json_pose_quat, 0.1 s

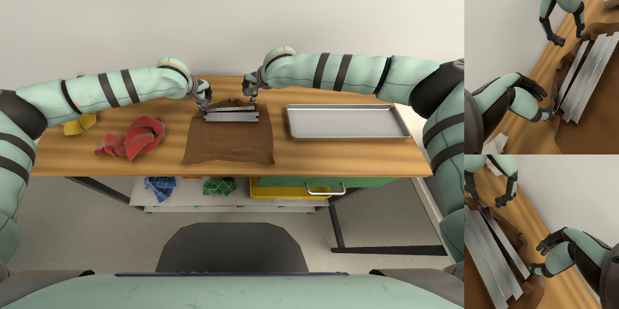R 592 -59 901, 1 7 -100, 93 36 3, 27, tips 12 19 104, 18 60 105, 3 59 105. L 569 90 892, 3 -1 -100, -93 36 -3, 26, tips 13 -20 104, 18 -58 106, 3 -58 105. Base. Head 0 55. Camera 127 0 1354, 47 0 -88, 0 -100 0
{"right": {"position": [0.592, -0.059, 0.901], "rotation": [0.016, -0.567, -0.823, -0.029], "gripper": 0.027, "thumb": [0.012, 0.019, 0.104], "index": [0.018, 0.060, 0.105], "middle": [0.003, 0.059, 0.105]}, "left": {"position": [0.569, 0.090, 0.892], "rotation": [0.009, -0.564, 0.825, -0.012], "gripper": 0.026, "thumb": [0.013, -0.020, 0.104], "index": [0.018, -0.058, 0.106], "middle": [0.003, -0.058, 0.105]}, "base": [0.000, 0.000, 0.000], "head": [-0.002, 0.960]}

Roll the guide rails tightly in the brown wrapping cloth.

{"right": {"position": [0.587, -0.062, 0.899], "rotation": [0.015, -0.613, -0.790, -0.030]}, "left": {"position": [0.569, 0.091, 0.887], "thumb": [0.012, -0.021, 0.105], "middle": [0.003, -0.059, 0.105]}, "head": [-0.004, 0.960]}
